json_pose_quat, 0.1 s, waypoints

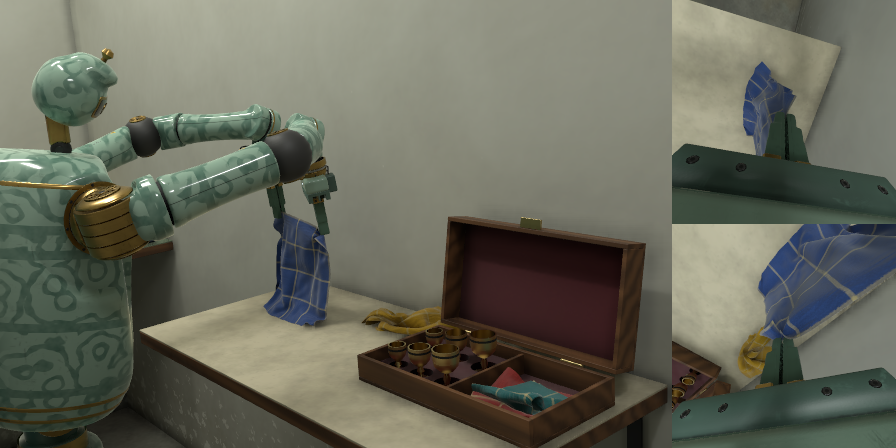R 605 -82 207, 14 -1 -99, 47 88 5, 1. L 601 88 224, 12 1 -99, 99 3 12, 2. Base. Camera -373 -1504 586, 57 80 -21, 80 -59 -8
{"right": {"position": [0.605, -0.082, 0.207], "rotation": [0.067, 0.243, 0.968, 0.009], "gripper": 0.001}, "left": {"position": [0.601, 0.088, 0.224], "rotation": [0.041, 0.696, 0.716, 0.047], "gripper": 0.002}, "base": [0.000, 0.000, 0.000]}

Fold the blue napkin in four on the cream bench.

{"right": {"position": [0.606, -0.082, 0.225], "rotation": [0.042, 0.244, 0.969, 0.001], "gripper": 0.000}, "left": {"position": [0.603, 0.088, 0.242], "rotation": [0.026, 0.699, 0.714, 0.024], "gripper": 0.000}}
